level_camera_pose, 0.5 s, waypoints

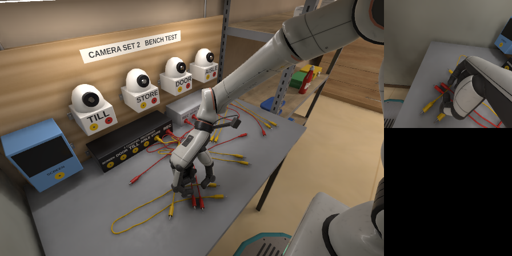R 19 515 323, 22 90 -38, -87 0 -49, 13, tips 24 42 155, 24 91 156, 9 62 105, -14 57 94, -30 56 84. Base. Camera 1344, 0 63 78, 100 0 0
R505629331522590462413500451013t500500500i500500500m500500500r500500500l500500500 B500500500

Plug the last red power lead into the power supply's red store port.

R508633318522590462413500450013i501501500m499500500r500500499
